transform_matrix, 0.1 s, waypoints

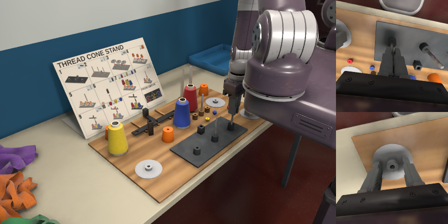R 304 -219 28, 0 0 -100, -1 100 0, 46. L 292 -54 105, -1 0 -100, 0 100 0, 6. Base. Camera -178 746 656, 61 -59 -53, -70 -71 0
right matrix: -1.000 -0.014 -0.005 0.304 -0.014 1.000 0.000 -0.219 0.005 0.000 -1.000 0.028; gripper: 0.046
left matrix: -1.000 -0.002 -0.007 0.292 -0.002 1.000 0.005 -0.054 0.007 0.005 -1.000 0.105; gripper: 0.006
base: 0.000 0.000 0.000

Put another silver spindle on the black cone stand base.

right matrix: -1.000 0.000 -0.001 0.304 0.000 1.000 0.000 -0.219 0.001 0.000 -1.000 0.028
left matrix: -1.000 0.000 -0.001 0.292 0.000 1.000 0.000 -0.054 0.001 0.000 -1.000 0.105; gripper: 0.000
base: 0.001 0.000 -0.001
